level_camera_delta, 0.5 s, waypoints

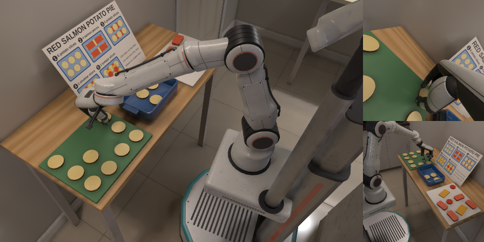R -301 874 716, 10 98 19, -86 -1 51, 16, tips 21 40 176, 22 92 178, 9 62 105, -14 57 94, -31 56 84. Base. Camera 909, 2 77 63, 100 -3 0

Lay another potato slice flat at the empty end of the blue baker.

R512500550500500500499t501499500i500501500m500500497r500500498l501500499 B500500500
